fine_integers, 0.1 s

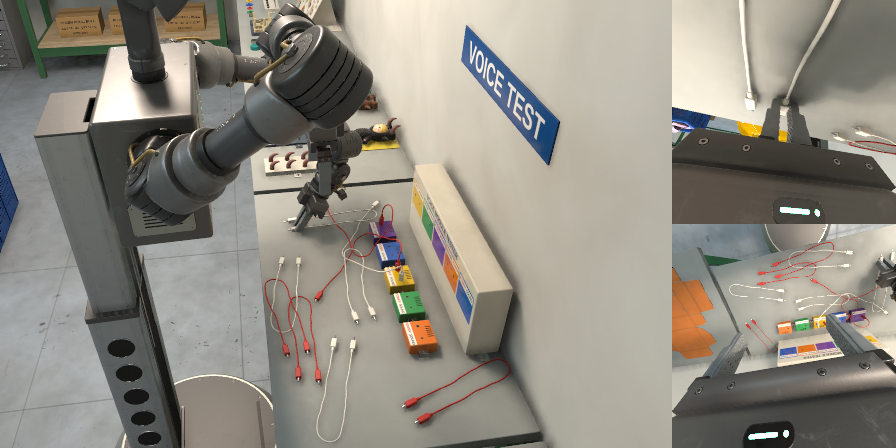R 344 -177 474, 0 0 -100, 0 100 0, 110. L 356 258 16, -50 -4 -86, 8 -100 0, 12. Base. Camera 181 -1137 1086, 16 78 -60, 98 -20 0
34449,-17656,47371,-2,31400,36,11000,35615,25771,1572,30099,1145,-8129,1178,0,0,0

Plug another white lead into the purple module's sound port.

34453,-17650,47371,-3,31399,34,11000,35769,25699,2659,30103,1147,-8124,0,-5,0,2
